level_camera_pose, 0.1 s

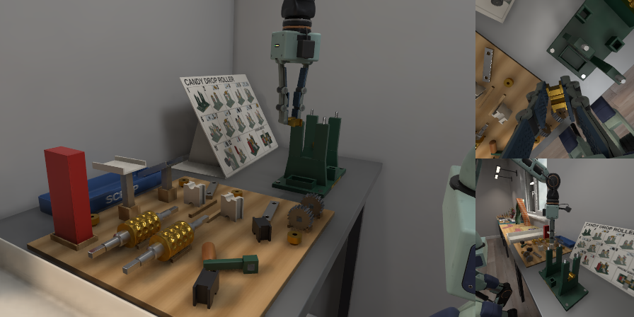R 127 118 792, -1 100 -1, 91 1 42, 23. Base. Camera 312, 1 28 96, 100 -3 0
R532529448499600499591501542023 B500500500

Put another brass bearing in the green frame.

R538522455500600499573501568012
